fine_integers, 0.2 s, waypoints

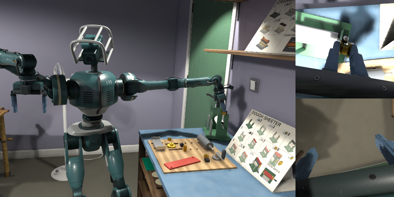R 331 -364 323, 0 0 -100, 34 94 0, 110. L 325 785 213, 17 28 -95, 85 -53 0, 19. Base. Camera 1455 -367 630, -87 44 -23, 45 89 4
33093,-36375,32317,5477,30912,-70,11000,32488,78475,21260,-25766,-14357,-4288,1908,0,0,0

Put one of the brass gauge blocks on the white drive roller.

33171,-36227,32311,5479,30920,-99,11000,32417,78438,17467,-25792,-14479,-4040,795,-2,-13,-3
